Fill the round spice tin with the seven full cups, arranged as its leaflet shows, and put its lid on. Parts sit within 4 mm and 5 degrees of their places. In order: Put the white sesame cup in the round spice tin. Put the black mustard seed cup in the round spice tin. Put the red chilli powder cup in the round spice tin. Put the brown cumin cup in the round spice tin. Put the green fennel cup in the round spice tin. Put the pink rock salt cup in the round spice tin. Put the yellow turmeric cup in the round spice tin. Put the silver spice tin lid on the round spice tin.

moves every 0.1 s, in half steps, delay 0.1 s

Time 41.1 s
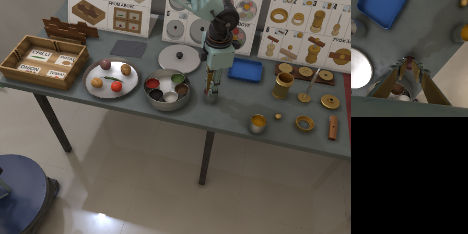C553 R538724453500600500523500403031e444573431

hold
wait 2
R498474501
R495446503
R480422509500498500500
R462424518501496502500
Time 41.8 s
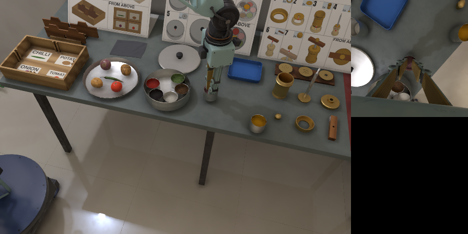C553 R537717453501600500523500403031e441563431

R440442528499494503500
R423462534499494503500
R414484538499494503500
R409494538500494504500
R409498538500492504500
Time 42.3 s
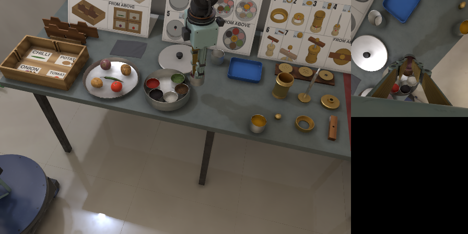C553 R521706460502600500528500404031e434545435

R412500539500492504500
R410500539498492505500
R414502538498492505500
R428510531500494504500
R448514522500496504500
